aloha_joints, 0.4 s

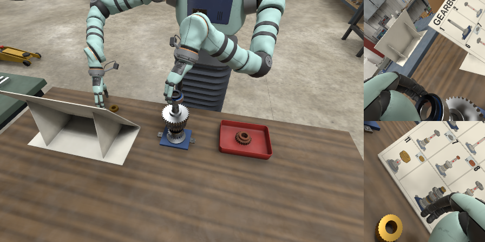R joints 18 75 -35 102 70 -43 30, 455 -389 59, 0 0 -100, 96 26 0, 59, tips 12 4 104, 18 75 106, 3 75 105. L joints 61 12 -34 94 65 -121 82, 527 -22 241, 0 0 -100, -97 26 0, 46, tips 13 -10 105, 18 -69 106, 3 -69 105. Torso joints 297. Base. Camera 950 115 625, -63 -17 -76, -27 96 1
[1.067, 0.212, -0.595, 1.641, 1.139, -2.112, 1.433, 0.57, 0.013, -0.010, 0.105, 0.018, -0.069, 0.106, 0.003, -0.069, 0.105, 0.317, 1.313, -0.615, 1.788, 1.225, -0.745, 0.520, 0.73, 0.012, 0.004, 0.104, 0.018, 0.075, 0.106, 0.003, 0.075, 0.105, 0.297, 0.000, 0.000, 0.000]

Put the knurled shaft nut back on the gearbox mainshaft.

[1.023, 0.214, -0.634, 1.629, 1.064, -2.022, 1.395, 0.39, 0.015, -0.037, 0.099, 0.017, -0.050, 0.102, 0.004, -0.060, 0.103, 0.288, 1.217, -0.626, 1.806, 1.065, -0.773, 0.622, 0.69, 0.012, 0.005, 0.104, 0.018, 0.073, 0.106, 0.003, 0.074, 0.105, 0.297, 0.000, 0.000, 0.000]
